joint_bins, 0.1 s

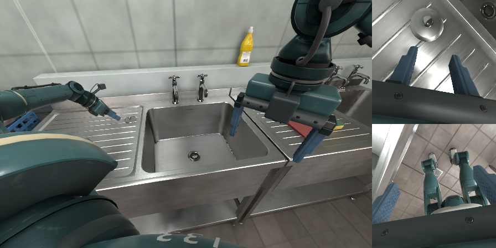R joints 121 10 -91 96 -59 91 -94, 351 37 1180, 0 0 -100, 0 -100 0, 110. L joints 71 98 -90 65 130 -54 -59, 372 691 969, 54 -12 -83, -20 -98 2, 48. Torso joints 439. Camera 100 50 1379, 64 45 -62, 58 -82 0

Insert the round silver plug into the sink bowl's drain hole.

128 128 128 128 128 128 128 255 128 128 128 128 128 128 128 111 128
